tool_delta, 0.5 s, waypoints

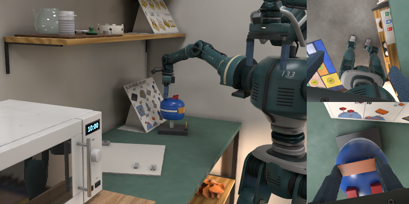R 82 406 2066, -4 100 0, 11 1 99, 55. L 341 111 1099, 0 100 0, -60 0 80, 110. Base. Camera 619, 0 21 98, 100 -2 0

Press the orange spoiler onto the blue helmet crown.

R500500482500500500515 L500500500
